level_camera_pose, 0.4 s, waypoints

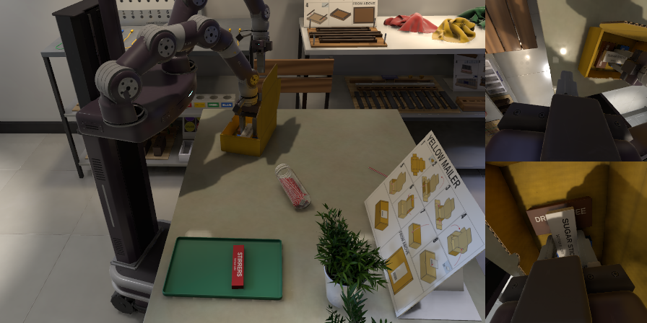R 1 839 1436, 0 100 0, 95 1 -31, 39. L 57 687 1668, 0 97 -26, -29 -25 -92, 0. Base. Camera 1628, -2 57 82, 100 3 0
R500710609500600500595501469039 L514672667500597474471475408000 B500500500

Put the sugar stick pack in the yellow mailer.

R500710609499600500595501469052
